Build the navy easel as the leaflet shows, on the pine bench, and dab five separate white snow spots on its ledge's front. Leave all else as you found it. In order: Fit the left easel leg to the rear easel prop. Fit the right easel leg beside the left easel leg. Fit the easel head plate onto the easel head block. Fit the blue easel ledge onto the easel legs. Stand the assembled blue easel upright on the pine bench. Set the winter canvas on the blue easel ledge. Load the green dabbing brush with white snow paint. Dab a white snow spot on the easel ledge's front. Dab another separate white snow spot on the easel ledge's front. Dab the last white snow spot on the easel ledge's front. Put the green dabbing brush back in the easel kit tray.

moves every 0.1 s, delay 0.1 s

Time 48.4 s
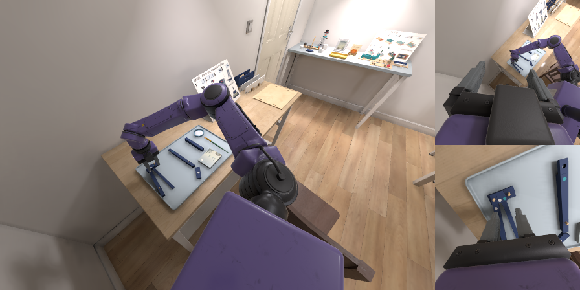C548 R424645354500600501573500568035e504560357 L419463269492565575597523490094e449503203 E440548

R537499550500488500500
R537499551500488499500
R535499548500488499500
R526499535500491499500
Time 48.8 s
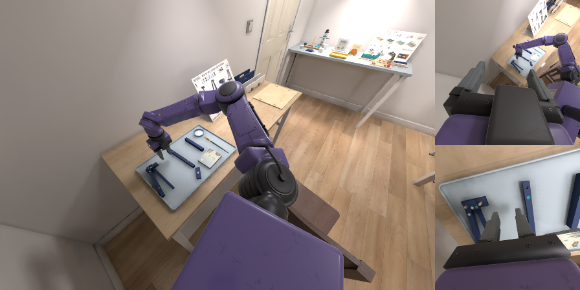C548 R435645370500600500564500577035e514560359 L419463269492565575597523490094e449503203 E440548

R515500520
hold
hold
hold
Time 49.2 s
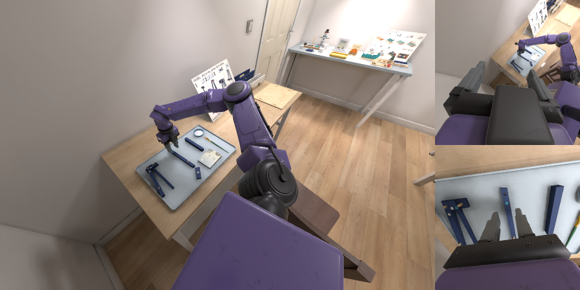C549 R440645377500600500559500581035e517561360 L419463269492565575597523490094e449503203 E440548

hold
R500512500
R500523500
R500528500
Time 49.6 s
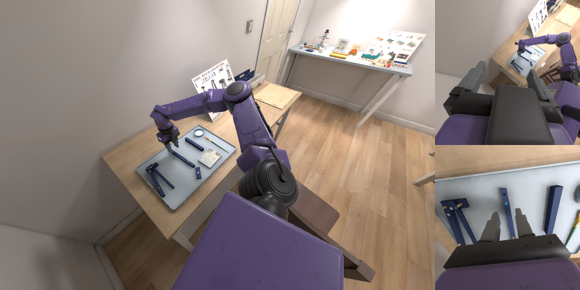C548 R440646377500600500559500581035e516562360 L419463269492565575597523490094e449503203 E440548

R500525500
R500517500
R500511499
hold
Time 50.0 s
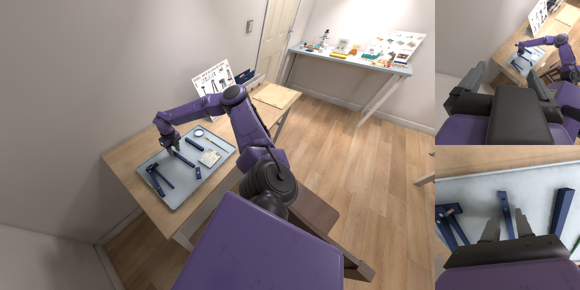C549 R440654377501600500559500581035e515564360 L419464269492565575597523490094e449503203 E440548

hold
R500501500
hold
R500500500500500500465
hold
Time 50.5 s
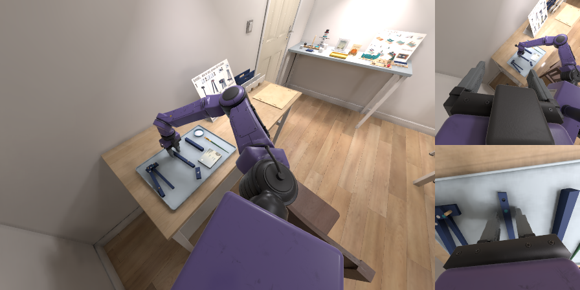C548 R440655377500600500559500581035e514564360 L419464269492565575597523490094e449503203 E440548

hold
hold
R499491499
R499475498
